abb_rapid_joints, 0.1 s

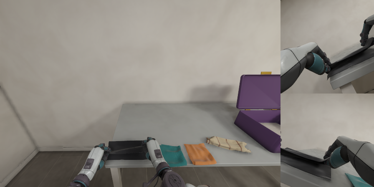R joints 52 42 -57 125 -38 -50 91, 674 -28 842, 69 34 -64, 68 0 73, 0, tips 20 51 153, 31 67 155, 6 65 155. L joints 46 62 -55 132 -42 -55 99, 633 193 838, 73 -15 -67, -68 0 -73, 0, tips 20 -50 153, 32 -66 155, 6 -65 155. Torso joints 404. Base. Head 0 24. Camera 239 0 1389, 91 0 -41, 0 -100 0
T_ROB_R: MoveAbsJ [51.8,42.3,-57.4,124.9,-37.7,-50.1,90.6], vmax, fine, tool0;
T_ROB_R: g_MoveTo 0.0;
T_ROB_R: Set_thumb [20.3,51.0,153.0];
T_ROB_R: Set_index [30.9,66.9,155.1];
T_ROB_R: Set_middle [5.5,65.1,154.7];
T_ROB_L: MoveAbsJ [45.9,62.2,-55.4,132.0,-42.0,-54.5,99.5], vmax, fine, tool0;
T_ROB_L: g_MoveTo 0.0;
T_ROB_L: Set_thumb [20.1,-50.3,153.4];
T_ROB_L: Set_index [31.9,-66.4,155.2];
T_ROB_L: Set_middle [5.7,-65.1,154.5];
Set_torso [403.5];
Set_base [0.0,0.0,0.0];
Set_head [0.0,24.1];

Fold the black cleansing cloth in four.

T_ROB_R: MoveAbsJ [52.1,42.3,-57.3,124.8,-37.2,-50.1,90.3], vmax, fine, tool0;
T_ROB_R: Set_thumb [21.3,48.0,153.0];
T_ROB_R: Set_index [28.9,66.9,154.1];
T_ROB_R: Set_middle [5.7,68.7,154.6];
T_ROB_L: MoveAbsJ [46.2,62.2,-55.3,132.1,-41.4,-54.5,99.1], vmax, fine, tool0;
T_ROB_L: Set_thumb [22.1,-49.3,153.4];
T_ROB_L: Set_index [28.9,-66.4,154.2];
T_ROB_L: Set_middle [5.7,-67.1,154.6];
Set_base [0.2,0.0,0.0];
